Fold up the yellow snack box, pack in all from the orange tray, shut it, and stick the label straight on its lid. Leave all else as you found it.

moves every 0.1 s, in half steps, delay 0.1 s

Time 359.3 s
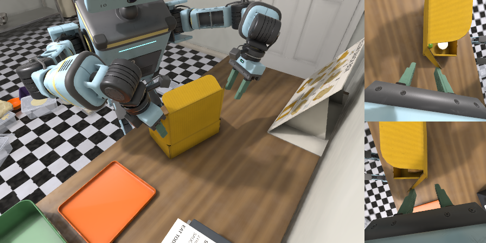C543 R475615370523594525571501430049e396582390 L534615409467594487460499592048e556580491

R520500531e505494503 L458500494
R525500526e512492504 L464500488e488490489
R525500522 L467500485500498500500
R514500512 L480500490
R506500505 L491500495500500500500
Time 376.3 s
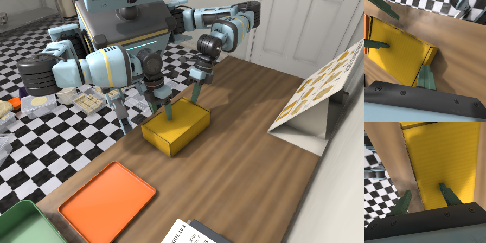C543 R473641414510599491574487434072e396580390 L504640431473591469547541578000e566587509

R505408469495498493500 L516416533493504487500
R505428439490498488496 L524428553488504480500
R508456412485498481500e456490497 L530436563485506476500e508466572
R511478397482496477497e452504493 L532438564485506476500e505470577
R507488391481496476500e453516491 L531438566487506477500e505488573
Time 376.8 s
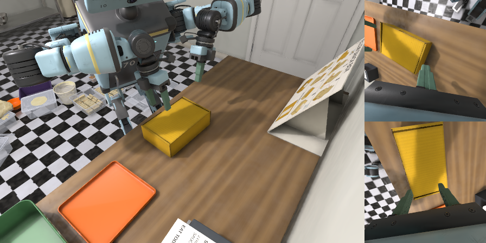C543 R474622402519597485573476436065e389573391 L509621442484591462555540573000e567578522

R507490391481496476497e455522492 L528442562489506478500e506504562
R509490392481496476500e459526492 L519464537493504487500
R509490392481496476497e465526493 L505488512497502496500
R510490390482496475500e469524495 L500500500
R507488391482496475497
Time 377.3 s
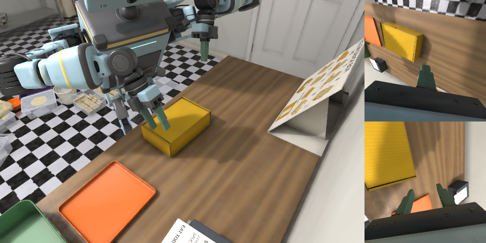C543 R477618369543585469566447447056e376580389 L515609455495589454563538567000e568577535

R506488393481496476500
R508486394481496476497
R508486394482496475500
R508486394480496474496
R508488394480496474500
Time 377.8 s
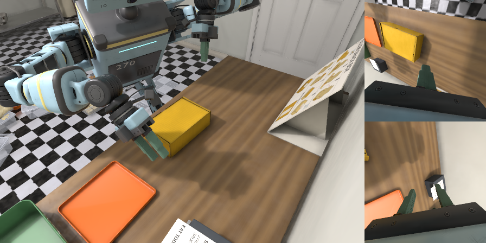C543 R479615342560568459555427459050e373587388 L515609455495589455563538567000e568577535

R509488396482496475497
R505498399480494474500
R498516409480496474500
R485552447488498485500e498544499
R477576488e476536503
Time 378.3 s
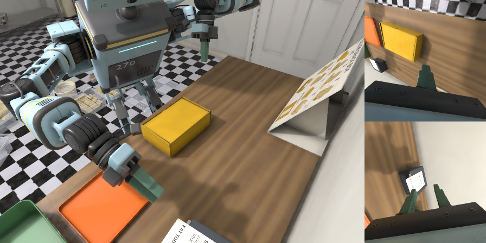C543 R480614313576544451537410476043e377598386 L515609455495589455563538567000e568577535

R484552505499500497500
R495520504
hold
hold
hold
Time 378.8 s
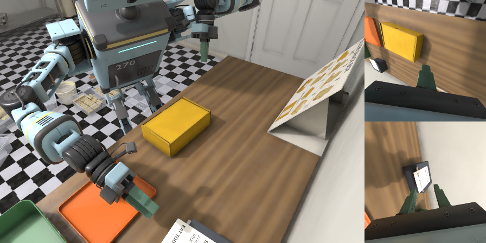C543 R476625312577541451534409478043e373603387 L515609455495589455563538567000e568577535

hold
R520522488500502500500
R538544475500504500500
R543544470500504500500
R536530474
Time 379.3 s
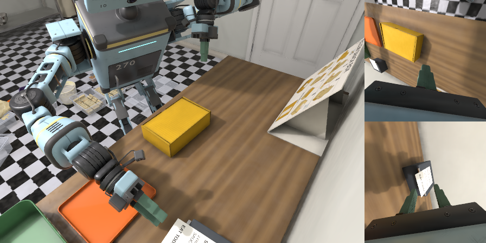C543 R483632308576541450534409477043e383607387 L515609454495589455563538567000e568577535

R533522476
R529520479
R519512485
R507504495499502502460
R498498499499502502460
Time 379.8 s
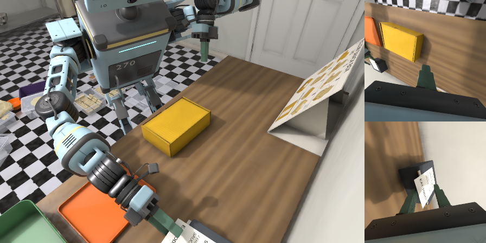C543 R489636303576541449534409477043e395611388 L515609454495589455563538567000e568577535

R496496503500500500460
hold
hold
hold
hold
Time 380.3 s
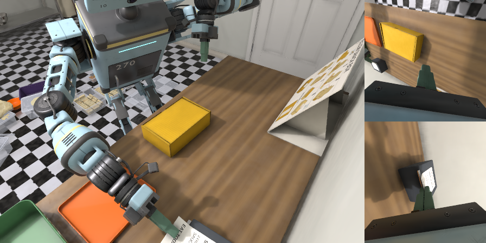C543 R489636304576541449534409477000e395610388 L515609454495589455563538567000e568577535

hold
R504482497
R507464495
R510452494
R507454495
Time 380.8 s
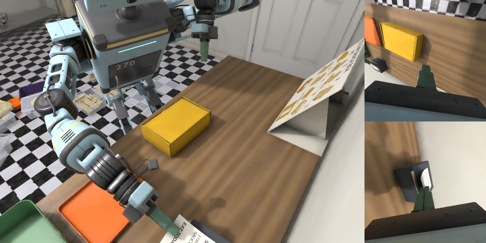C543 R490629303576541449534409477000e397607388 L515609455495589455563538567000e568577535

R501444498
R495434502
R491432504
R493438505
R495462504
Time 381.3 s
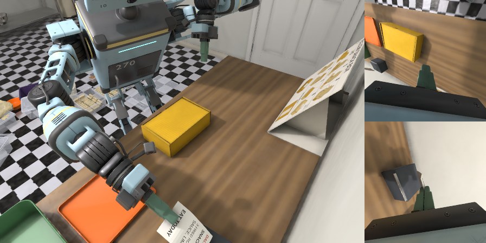C543 R489614303576541449534409477000e396600388 L515609455495589455563538567000e568577535

R499488502
R500500500
hold
R500498504 L499500497
R500496534501502503500 L498502486503496506500
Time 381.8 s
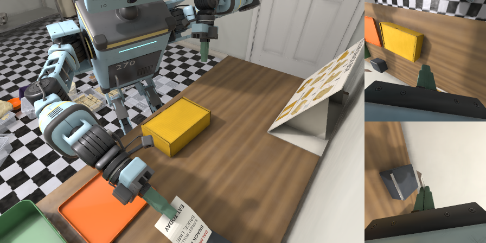C543 R489611304576541449534409477000e395598388 L515609454495589455563538567000e568577535

R500496565504504505500 L495502475509490514500
R497498584506504505500 L493502467511488517500
R497500597507504508500e446462499 L493502462511488517500
R497498605509504509500 L494502461512488520500
R498496607509504509500 L492502460511486522500
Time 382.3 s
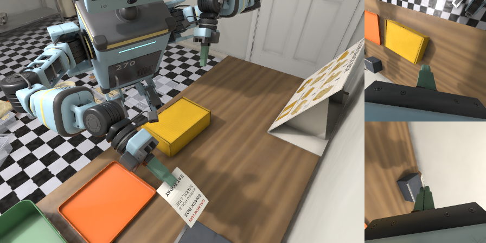C543 R488610325571548448538412472000e381591387 L513610446486591462551539576000e567577527

R499496606509504509500 L492502460512486520500
R499496606509504509500 L492502460512486520500
R499496606508504511500 L491502457511486522500
R500496608506504510500e502470505 L491502457511486522500
R500496608509504509500 L492502460512486520500
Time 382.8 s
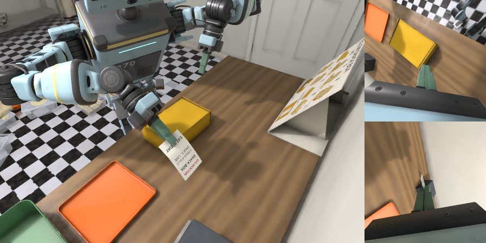C543 R487609354565557449544418464000e375585388 L511610435472591470532538587000e566578516

R498496607509504509500 L492502460512486520500
R498498607508504511500 L493502458512486520500
R501496606508504511500 L493500458509486521500
R500496608509506509500e539462511 L492500460509486521500
R497500609508506511500 L490500459512486520500
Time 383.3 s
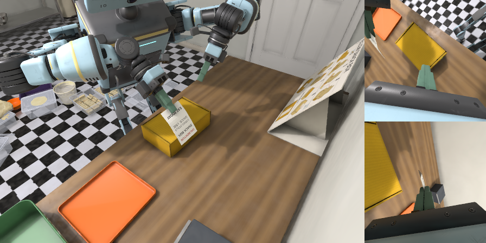C543 R487608384557565451549424457000e380578389 L509610423457587476513533594000e563580506

R492516597508504511500 L491498457512488520500
R485542580 L491500457511488522500e485506468
R483550554 L493502465510488516500
R490528524502500501500 L498500483
L499498497501498503500
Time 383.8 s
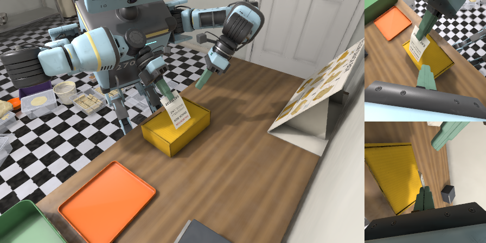C543 R483616405552570452552429452000e389574391 L507610413445581479498523597000e559582496

R502500501
hold
hold
R495526504
R491550509500498500500
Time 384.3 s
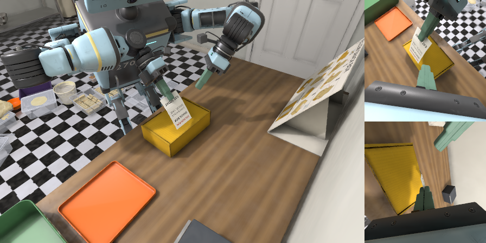C543 R483616405552571452552429452000e389574391 L507610413445581479497523597000e559582496

R486552509
R486542510e499512497
R484534514e497510496
R485530515 L500500500
R491520509
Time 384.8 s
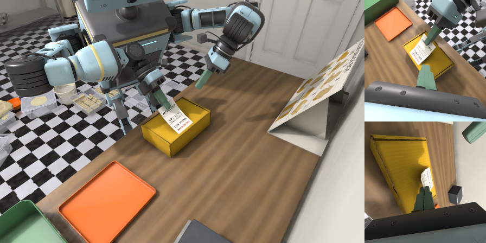C543 R479630409553571453552429452000e389581389 L507610413445581479497523597000e559582496

R496508503
hold
hold
R495502502 L474524475
R491504504 L452550450
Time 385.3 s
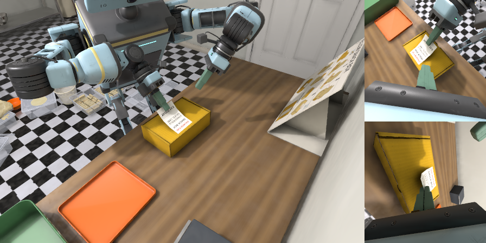C543 R478631409552571453552429452000e389581389 L506611412445581479497523597000e559582496

R493510501 L442562443
R497514501 L445560445
R501518503 L455570456
R500518500 L468578470498500499500e480534469
R500512500 L483564485e491524486
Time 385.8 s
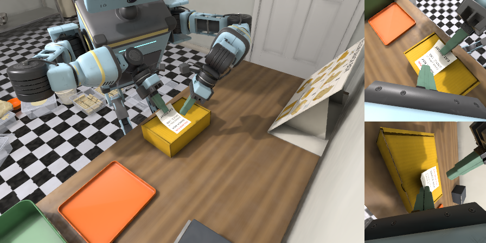C543 R477634410552571453552429452000e389583388 L492629398445581480497523597000e551590482

L496542495
L500528500
R500500500500502500514 L502520501
L502512501
hold
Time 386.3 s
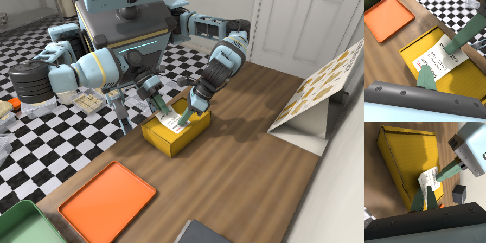C543 R477635410552571452552429452014e389584388 L491638397445581479497524597000e550594480

hold
R497500494
R475500471
R451498443e414502496 L502510501
R440492428e393496503
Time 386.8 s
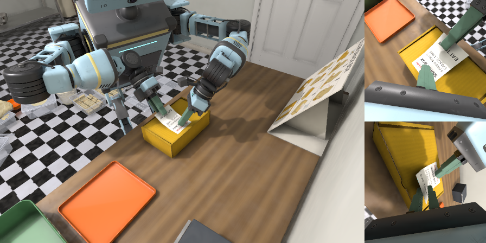C543 R473635406552571452552429452014e385585388 L491638397445580478497524597000e550595480

R442482425 L500508500
R444472421 L500494500
R450458413500500500518 L495480504
R457456410e424492524 L476476524
R464454409500500500532 L461488540
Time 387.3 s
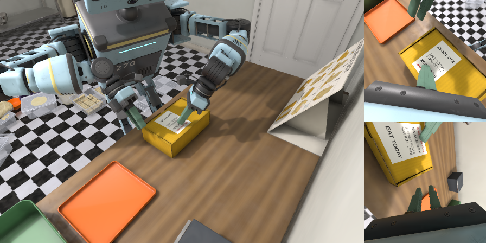C543 R458628383552571452552429452025e357585391 L490635398445581479497523597000e550594480

R468454406 L470508532
R472458411 L485522515
R483474446 L494524503
R493490483 L497518501e500502500
L499510502
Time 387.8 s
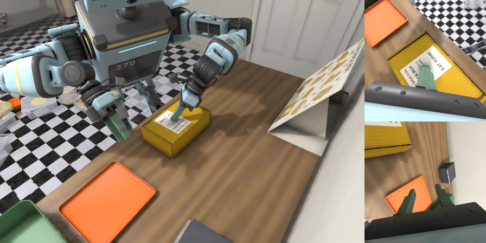C543 R452618364552571453552429452050e346584395 L484638403445581479497524597000e551594482

L499506502
L499490502
L495472504
L482458518
L468462531
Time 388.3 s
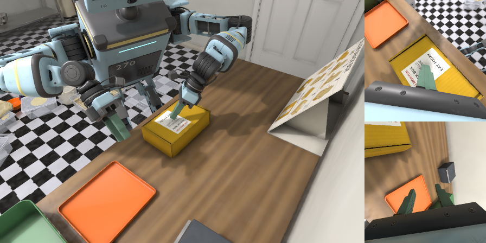C543 R451618364552571452552429452050e346584395 L482633405445581479497523597000e552590483

L469488529
L477518522
L490534511
L498536504e504514502
L500530500e502508501
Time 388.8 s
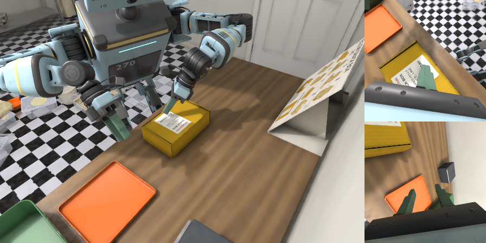C543 R451618364552571452552429452050e346584395 L477637410445581479497524597000e552591484

L500520500
hold
L500508500
R501502498
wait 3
L502468501
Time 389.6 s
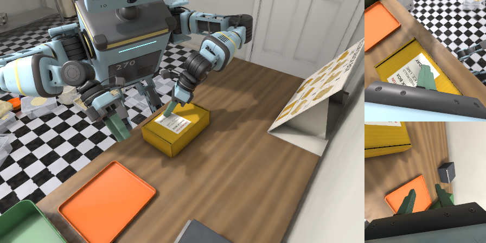C543 R451618364552571452552429452050e346584395 L477638410445581479497524597000e552591484

L506430505500500500512
L525420522500500500500
L545436544500500500517e530466551
L559448556500500500500e539476568
L562454559500500500513e538490570
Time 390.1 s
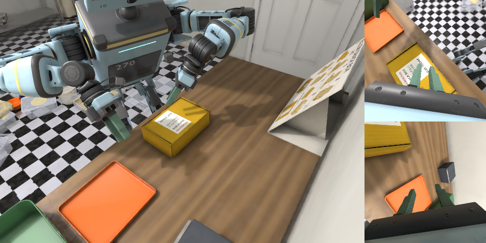C543 R451618363552571452552429452050e346584395 L482624415445581478497524597025e556584490

L562458559e534492569
L562458559503500499513e529492569
L562456559e525492569
L557460555e520494565
L534476534500502500500
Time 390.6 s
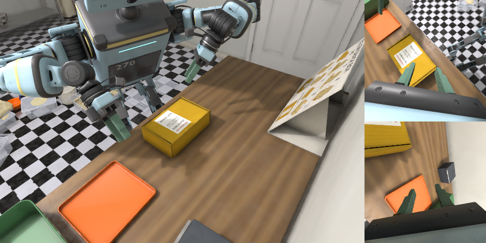C543 R451618364552571452552429452050e346584395 L500611432445581478497524597051e565582510

L512494511
hold
hold
hold
hold
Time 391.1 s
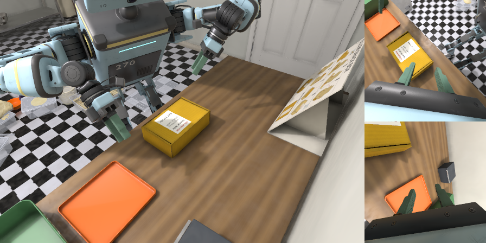C543 R451618363552571452552429452050e346584395 L504608436445581479497524597051e567582515

hold
hold
hold
hold
hold
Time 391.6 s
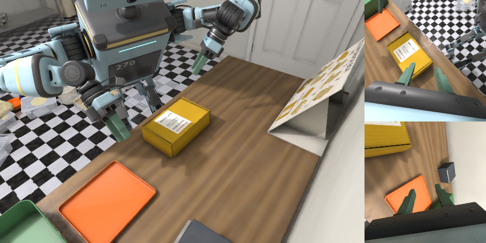C543 R451618364552571452552429452050e346584395 L504608436445581479497524597051e567582515

hold
hold
hold
hold
hold
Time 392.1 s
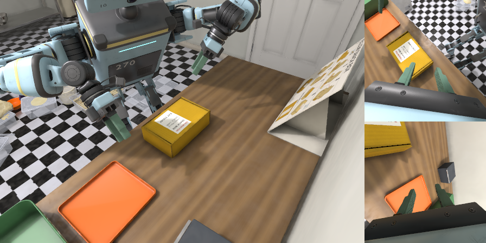C543 R451618364552571452552429452050e346584395 L504608436445581479497524597051e567582515

done
